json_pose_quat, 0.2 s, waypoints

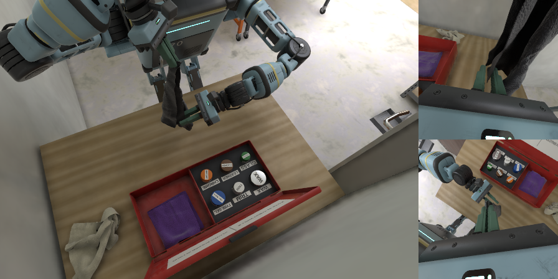R 402 -146 1242, 31 30 -90, 71 -70 0, 2. L 430 -145 993, -12 -93 -34, -99 12 1, 13. Base. Camera 838 -279 1690, -38 24 -89, 44 90 5
{"right": {"position": [0.402, -0.146, 1.242], "rotation": [0.083, -0.900, -0.375, -0.206], "gripper": 0.002}, "left": {"position": [0.430, -0.145, 0.993], "rotation": [0.432, 0.544, -0.612, 0.378], "gripper": 0.013}, "base": [0.000, 0.000, 0.000]}

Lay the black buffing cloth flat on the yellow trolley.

{"right": {"gripper": 0.003}, "left": {"position": [0.429, -0.145, 0.993]}}
